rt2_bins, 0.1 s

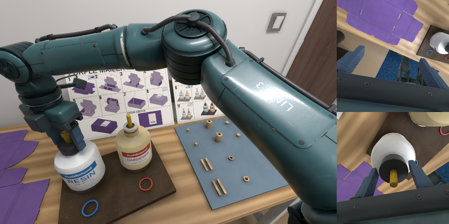R 452 130 189, -1 0 -100, -56 -83 1, 63. L 412 442 423, 0 0 -100, 16 -99 0, 110. Base. Head -19 36. Camera 112 -28 488, 76 -26 -59, -32 -95 0

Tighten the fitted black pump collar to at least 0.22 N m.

0 128 128 128 128 128 170 110 128 128 128 128 128 128 0 128 128 128 128 128
